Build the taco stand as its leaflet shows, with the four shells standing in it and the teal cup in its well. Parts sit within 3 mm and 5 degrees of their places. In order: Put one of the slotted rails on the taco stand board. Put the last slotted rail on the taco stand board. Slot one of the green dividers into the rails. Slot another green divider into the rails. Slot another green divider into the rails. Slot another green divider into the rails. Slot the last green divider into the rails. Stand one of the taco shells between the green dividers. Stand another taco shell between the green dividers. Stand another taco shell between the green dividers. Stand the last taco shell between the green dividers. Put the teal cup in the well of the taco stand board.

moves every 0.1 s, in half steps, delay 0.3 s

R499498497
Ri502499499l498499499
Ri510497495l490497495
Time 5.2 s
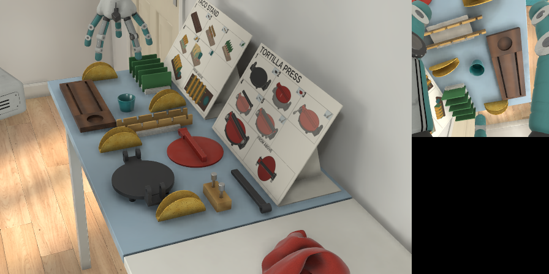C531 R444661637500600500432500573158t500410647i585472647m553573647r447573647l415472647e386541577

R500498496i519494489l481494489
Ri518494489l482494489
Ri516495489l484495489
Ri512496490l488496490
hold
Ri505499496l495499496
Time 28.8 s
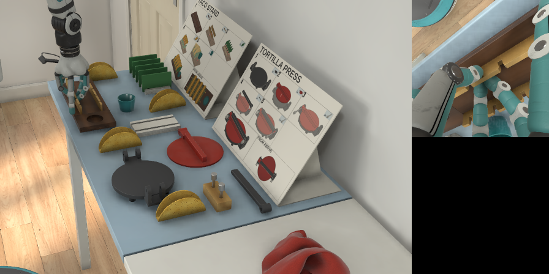C531 R402721674501600502592498539002t500492646i595469643m506508646r494508646l411471645e380563645

Rt500506497i501500499m496495497r504495497
R499498497t500499500i499500500m500501500r500501500
R499496497i499500501
Rt500500499i497501502m500500499r500501499
Rt500500499m500500499r500500499
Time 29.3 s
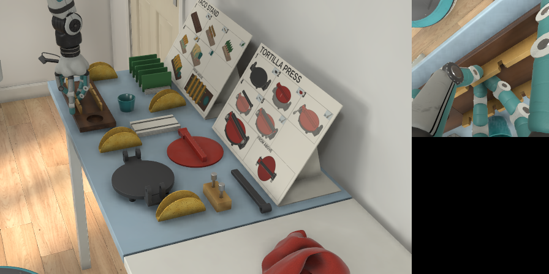C531 R402721674501600503592498539003t500492646i596469642m506508647r494508647l411471645e380563644

Rt500497499i502499499m501502499r499502499l496499498
Rt500492500i509497494m503505500r497505500l490497495
Rt500488500m505507500r495507500l484495491
Rt500492500i512496491l487495492
Rt500496500i507497494l488496492
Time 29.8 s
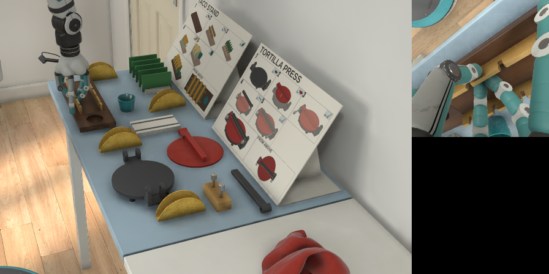C531 R402721674501600503592498539008t500489646i594470644m507510647r493510646l411471645e380563644

R500492496i505498496l491497492
R502474496t500498500i505498496m502502500r498502500l493498494
R510456502500498500500t500498500i507498494
R532448517500488500500l498499498
R558452531500472500500
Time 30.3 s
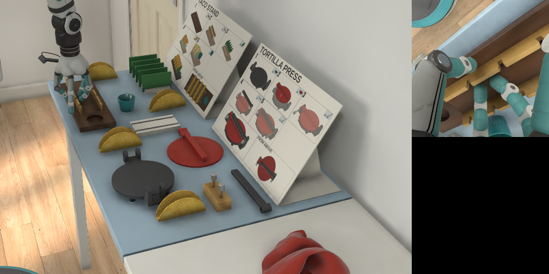C531 R402721674501600503592498539026t500479646i606465635m512517647r488517646l391465633e380562644

R581466544500448500500
R593480551501430498500l496499496
R592488549501422498500
R586492543501420498500
R582492542501420498500
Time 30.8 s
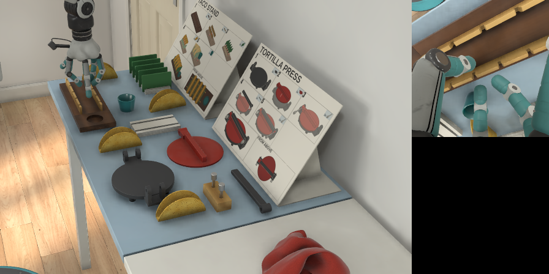C531 R414709680500600503581498558030t500477646i612463630m514518646r487518646l391465633e380559639

R581494544501420498500
R585494545501420498500
R585494545502424496500
R581494544503434497500
R571494537503450499500
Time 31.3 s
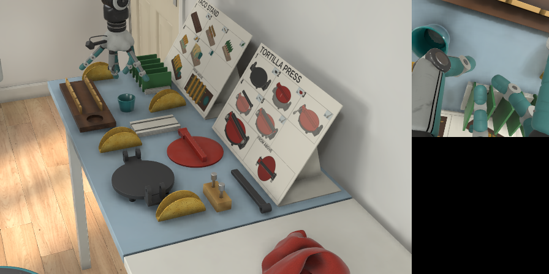C531 R438707694499600503520498598030t500477646i613463629m514518646r487518646l391465633e390569643

R552494526501468498500
R532496517501482498500
R515496507501492498500
hold
hold
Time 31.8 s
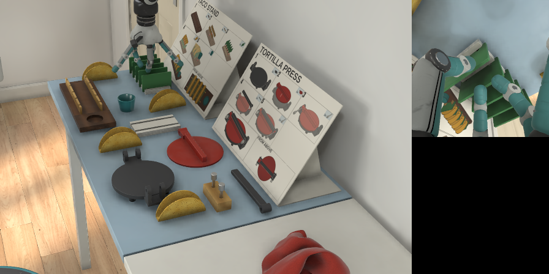C531 R458706705498600503466497594030t500477646i613463629m514518646r487518646l391465633e398583647

hold
R501516498t500501500m499498500r501498500
R501534498502500501500t500504500m497496500r503496500
R500540496
R500534496t500504500m497496500r503496500
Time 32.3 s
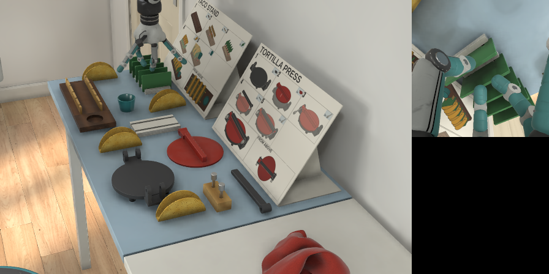C531 R460706706499600503463497593030t500477646i613463629m514518646r487518646l391465633e399585647

R499524497t500504500m497496500r503496500
R499514497t500504500m497496500r503496500
R499506497t500504501m497496500r503496500
Rt500504501m497496500r503496500
Rt500505500m496496500r503496500
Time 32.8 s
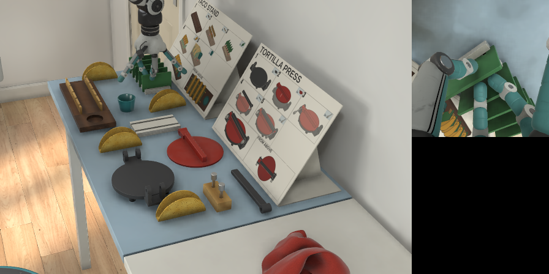C531 R460715706498600504463496593019t500482646i613463629m510514647r490514647l391465633e401591649

Rt500506500m496495500r503496500
Rt500506500m496495500r504495500
Rt500505499m495494501r505494501
R499494497t500505497m495494498r506494499
R499480497t500512492i497501502m492490491r508490491l499499499
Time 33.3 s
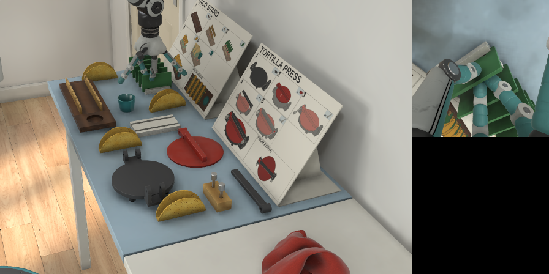C531 R460716706498600504463496593007t500489647i613463629m507509648r493509647l391465633e401591649

R495462496t500518487i494502505m488485485r512486485l502500502
R477446487t500520486i494502505m487485485r512486485l505501504
R453440478t500519487i494502505m487484486r512484486l506502505
R423452471t500518489i494502505l506502504
R400468468i494502505l505502503
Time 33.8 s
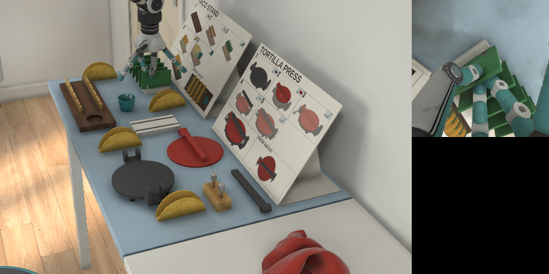C531 R460712706498600504463496593002t500491646i610464632m506507648r494507648l392465633e400588648

R388484471i494502504l503501502
R385492478t500518488i494502504l506502504
R385496487499498502500l507502504
R385498496i495502503r512484487l505502503
R385500507i495502503l503501502
